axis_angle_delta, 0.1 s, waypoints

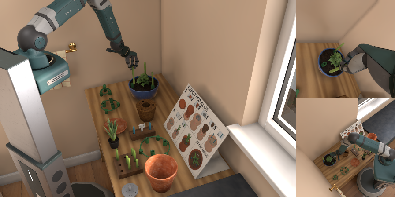R 636 -37 256, 1 -2 -100, 100 -6 1, 3, tips 15 37 125, 21 52 126, 4 57 126. Base. Camera -568 -1023 1164, 65 47 -60, 57 -82 -3

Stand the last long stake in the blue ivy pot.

position: 2.8 3.3 -0.3; rotation: 0.04 -0.38 0.92 0.6; gripper: 0.0; thumb: 0.0 0.5 -0.1; index: 0.0 -0.2 -0.1; middle: 0.0 -0.3 -0.1
